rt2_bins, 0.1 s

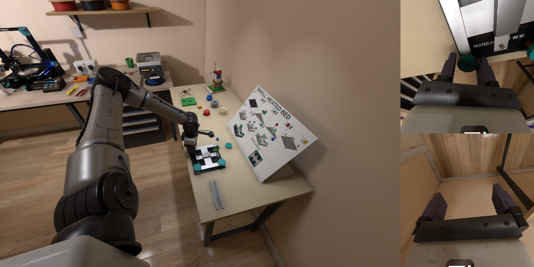R 351 -121 937, 0 0 -100, -1 100 0, 94. L 296 590 841, 0 0 -100, -46 -89 0, 44. Base. Head 73 45. Camera 184 78 1461, 21 68 -70, 96 -29 0

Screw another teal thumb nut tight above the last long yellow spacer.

0 128 128 128 128 128 128 0 128 128 128 128 128 128 245 128 128 128 128 128
